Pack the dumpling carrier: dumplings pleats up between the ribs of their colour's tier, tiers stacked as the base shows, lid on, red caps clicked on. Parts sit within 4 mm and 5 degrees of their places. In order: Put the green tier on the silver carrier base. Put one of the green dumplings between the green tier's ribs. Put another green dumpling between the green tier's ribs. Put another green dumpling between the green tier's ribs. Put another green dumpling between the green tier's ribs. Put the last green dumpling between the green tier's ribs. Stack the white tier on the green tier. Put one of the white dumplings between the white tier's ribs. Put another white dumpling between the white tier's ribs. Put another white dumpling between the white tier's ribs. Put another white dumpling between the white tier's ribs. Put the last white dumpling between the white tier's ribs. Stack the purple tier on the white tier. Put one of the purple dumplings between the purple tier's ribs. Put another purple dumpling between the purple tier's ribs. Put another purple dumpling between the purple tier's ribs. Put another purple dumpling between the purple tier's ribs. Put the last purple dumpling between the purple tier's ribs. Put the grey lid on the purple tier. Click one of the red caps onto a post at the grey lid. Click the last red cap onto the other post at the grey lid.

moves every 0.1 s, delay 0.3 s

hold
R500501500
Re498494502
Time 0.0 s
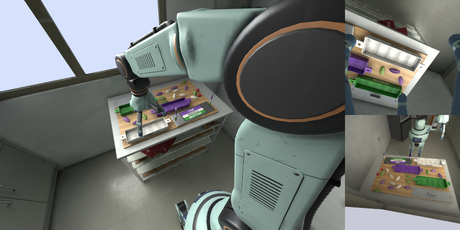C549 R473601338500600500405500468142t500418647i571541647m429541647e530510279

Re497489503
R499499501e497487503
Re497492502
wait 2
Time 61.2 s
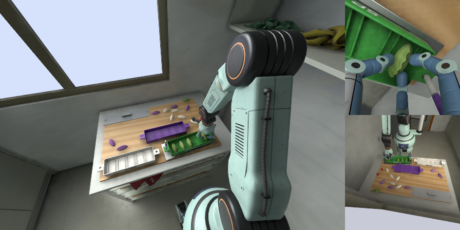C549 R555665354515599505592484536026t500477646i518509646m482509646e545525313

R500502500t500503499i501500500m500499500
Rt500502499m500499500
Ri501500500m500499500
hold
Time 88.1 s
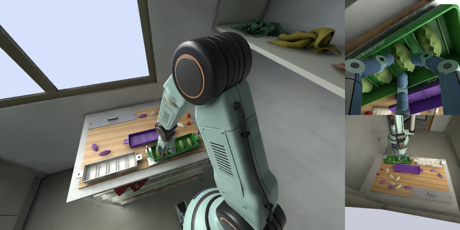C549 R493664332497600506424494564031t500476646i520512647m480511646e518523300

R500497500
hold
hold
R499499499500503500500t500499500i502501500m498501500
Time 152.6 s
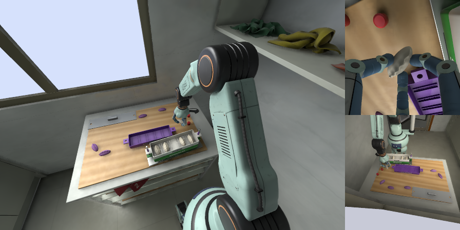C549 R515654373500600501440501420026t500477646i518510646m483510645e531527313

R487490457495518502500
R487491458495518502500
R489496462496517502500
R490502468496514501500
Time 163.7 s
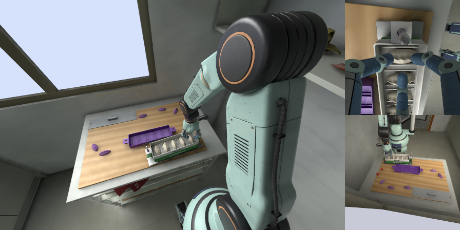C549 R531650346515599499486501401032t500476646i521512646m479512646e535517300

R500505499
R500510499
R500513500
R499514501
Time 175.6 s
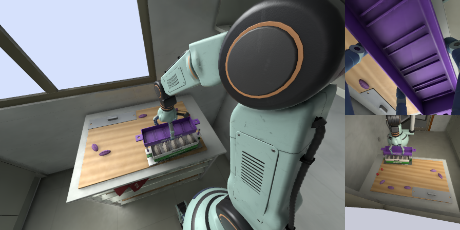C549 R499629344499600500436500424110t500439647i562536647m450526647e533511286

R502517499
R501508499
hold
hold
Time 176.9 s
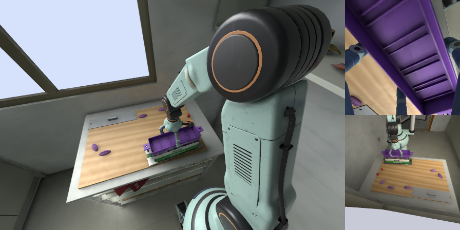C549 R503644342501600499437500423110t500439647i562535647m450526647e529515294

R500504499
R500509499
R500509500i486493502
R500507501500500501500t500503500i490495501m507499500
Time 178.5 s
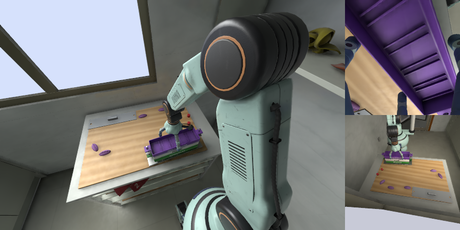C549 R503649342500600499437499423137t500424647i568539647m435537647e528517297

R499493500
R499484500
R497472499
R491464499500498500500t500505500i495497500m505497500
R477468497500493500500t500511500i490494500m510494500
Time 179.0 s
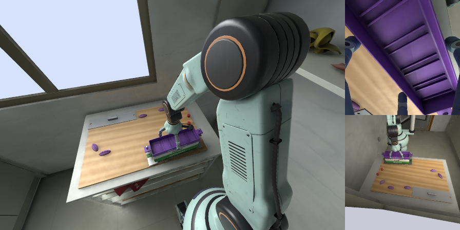C549 R503646342500600499437499423135t500424647i565537647m435538647e529516294

R462477496500490500500i490494500m510494500
R452490495500487500500t500508500i490495500m510494500
R447500494500486500500t500505500i490494500m510494500
R447506493500486501500t500505500i490494500m510494500
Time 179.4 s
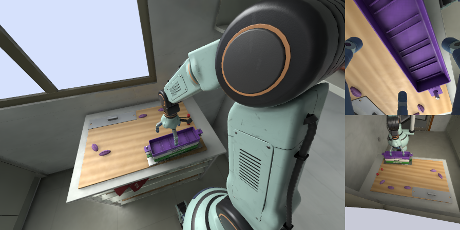C549 R496633341500600500442500419120t500432647i558534647m441534647e529512288

R446507493500485501500t500506499i490494500m510494500
R446507493501485501500t500507499i490494500m510494500
R446507493501485501500t500508500i490494500m510494500
R446507493500485501500t500509500i490494500m510494500
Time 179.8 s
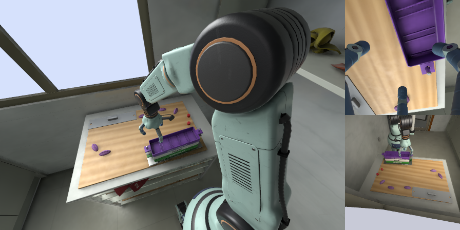C549 R473633338501600500460500408097t500439647i547527647m453527647e518517291

R446507493500485501500t500509500i489494500m511494500
R447507493501486501500t500509500i489494500m511494500
R447507493501486501500t500512500i494497500m510495500
R446507493500485501500t500512500i495497500m505497500
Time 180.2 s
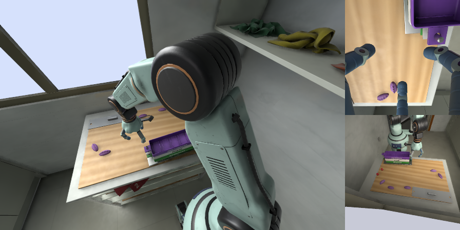C549 R449636335501600500482500402073t500449647i536521647m464521647e504525293

R447507494500485501500t500512500i497498500m503498500
R447507494501485501500t500501499i497498499m503498499
R447510493501486501500t500503499i492495498m507496498
R451519493501487501500t500501500i498499500m501499500
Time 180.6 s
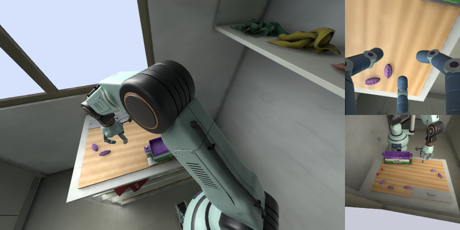C549 R429638333500600501502501400052t500461647i528516647m474515647e493534294

R457528495501488501500t500506500i495497499m504498499
R470536497500492501500t500509498i494496497m506496497
R482540498500495501500t500501500i502501500m498501500
R492532500t500501500i505503501m496503501
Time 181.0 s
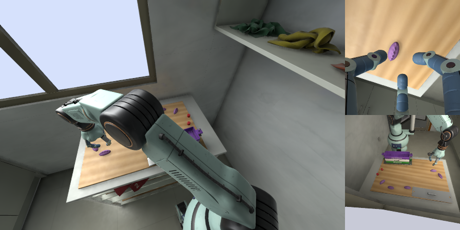C549 R404645330500600502525502403041t500466646i522513646m478513646e476556293

R497521500t500499501
R500510500t500501501
hold
hold
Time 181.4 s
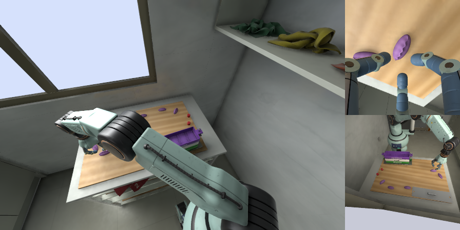C549 R397658329500600502531502405037t500470646i522512645m478512645e471566294

hold
R500507500500498500500
R500514500500496500500
R500521500500497500500
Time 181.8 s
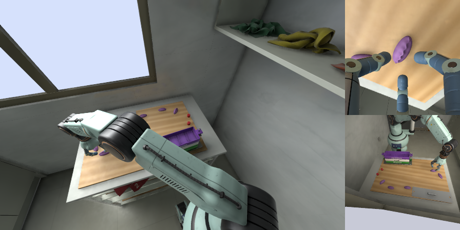C549 R397661329499600502531502405041t500471647i525514646m476515646e471567294

R501524500500498500500
R501520500
R500512500
R499505500
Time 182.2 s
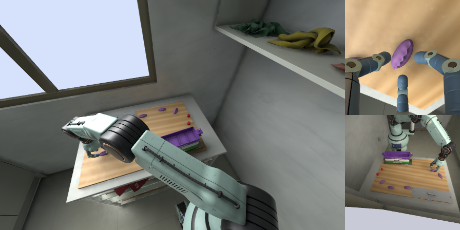C549 R397669329499600502535502407041t500471647i525514646m476515646e469572295

hold
hold
Rt500505500i496498501m503498501
hold
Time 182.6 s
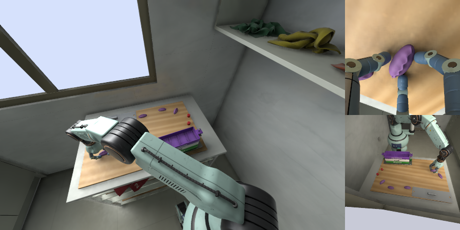C549 R397672329499600502536502407042t500471647i525514646m476515646e469574295

Rt500505500i496498500m504497500
Rt500501499i498499499m501499499
Rt500504498i495497497m505497497
Rt500508497i491494496m509494496
Rt500509497i489493496m510494496
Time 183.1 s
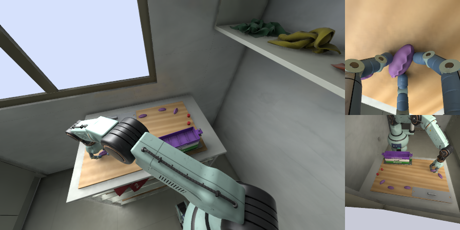C549 R397672329499600502536502407036t500475647i523513647m477514647e469574295

Ri491494496
Rt500508497m507495497
hold
Rt500508497i493494497m505495498
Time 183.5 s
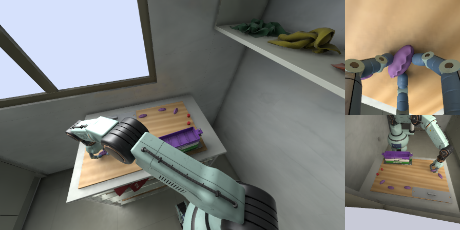C549 R397672329499600502536502407031t500476646i520512646m481512645e469574295

hold
hold
R500496500
R501491500
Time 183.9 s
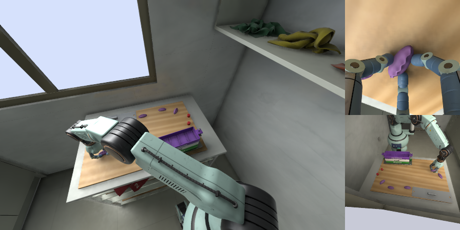C549 R397672329499600502536502407029t500477646i519512645m482511645e469574295

R503484500500501500500t500508497i495494497m503496498
R507480500500503500500
R516479500500509501500
R525480500499514501500
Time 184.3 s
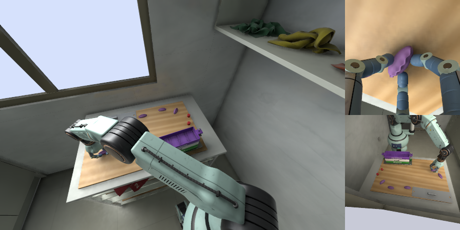C549 R397670329499600502535502407027t500477646i519511645m483510645e470571295

R531480500498516501500
R533481499498517501500i496493498m502496499
R533482499499518501500
R533482500498518501500
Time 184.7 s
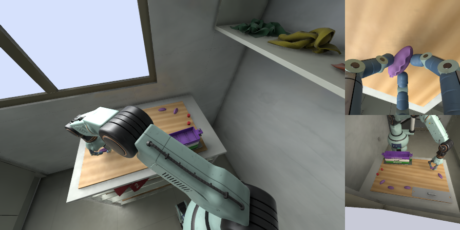C549 R405661329498600502521502402027t500477646i519511645m483510645e477555295

R533482500498518501500
R533482500498518501500
R533481500498518501500
R533482500498518501500
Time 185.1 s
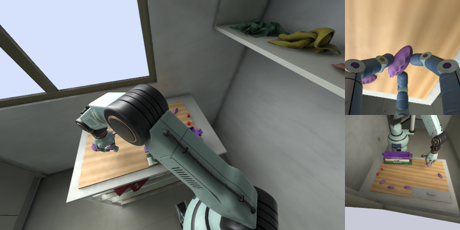C549 R420653329495600500494500400027t500477646i519510646m483510645e487541295

R533482499497518501500t500509496m501496499
R533482500497518501500
R533482500498517500500
R533482500498517500500
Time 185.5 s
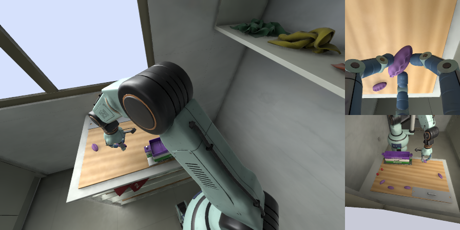C549 R434645328492600499467497406027t500477646i519510646m483510645e499529293

R533482500497518501500
R533483500497518501500
R533482500497518500500
R533482500496518500500
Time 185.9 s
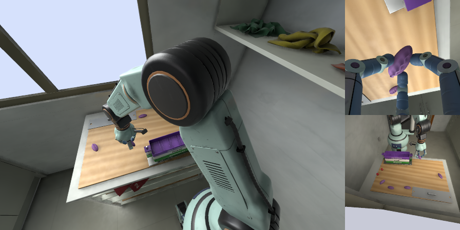C549 R447638328491600498446494416027t500477646i519510646m483510645e508522290

R533482500496517500500
R533484500497517500500t500509496m500496499
R531490500497517500500
R529499500497516500500
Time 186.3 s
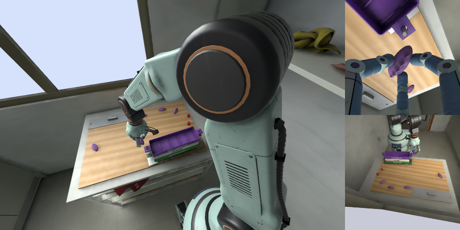C549 R463629328488599496423488437027t500477646i519510646m483510645e523513285

R523515500498512500500
R516530500498508500500
R509539500499505499500
R504540500
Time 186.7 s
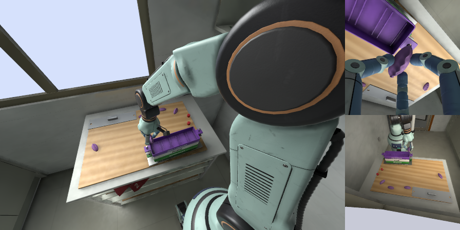C549 R476627328486599495410485458027t500478646i519510646m482510645e530510282

R501532499500501500500
R501520499
R501509500
hold
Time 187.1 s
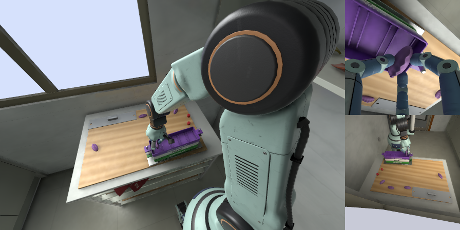C549 R480643327486599495408485464027t500478646i519510646m482510645e524515290

hold
R499504500t500506498i497495498m499497500
R499508499500501500500t500504499i498497499m498498501
R499507499t500503499i500498499m497500500
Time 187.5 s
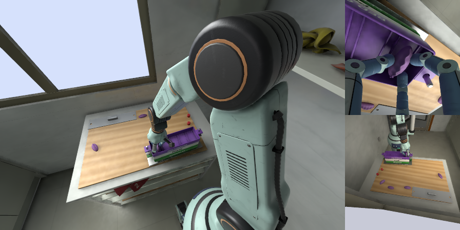C549 R480647328486599495408485465027t500478646i519510646m482510645e523516291

Rt500502499i501499500m497501501
Rt500501499i501500500
Rt500499500i502502501m498502501
hold
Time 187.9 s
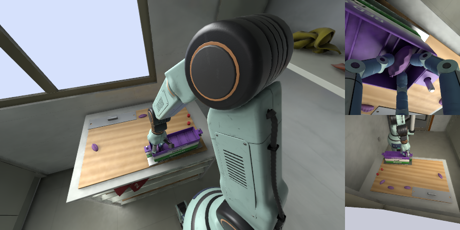C549 R479649327486599495407485465028t500477646i519510646m481510646e522517293

Rt500500501m500501500
Ri501500500
R501500501500502500500
R502500501499503500500i500499500
